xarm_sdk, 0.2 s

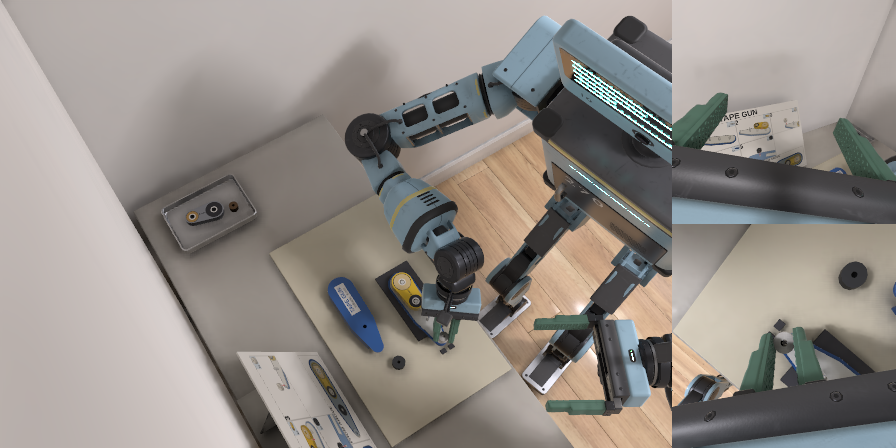R 450 -71 57, 31 25 -92, 65 -76 1, 20. L 515 118 480, 72 -69 -7, -69 -71 -11, 110. Base. Camera 911 126 1444, -31 -34 -89, -73 69 -2
right.set_servo_cartesian([449.9, -71.4, 57.1, 179.3, -23.6, 41.0])
right.set_gripper_position(152)
left.set_servo_cartesian([515.1, 118.5, 479.9, -122.8, -82.7, -101.3])
left.set_gripper_position(850)
base.move(0.0, 0.0, 0.0)

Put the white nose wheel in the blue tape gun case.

right.set_servo_cartesian([448.0, -71.1, 53.0, 180.0, -23.3, 40.7])
right.set_gripper_position(0)
left.set_servo_cartesian([515.3, 118.3, 480.0, -122.8, -82.7, -101.2])
base.move(0.1, -0.1, 0.0)
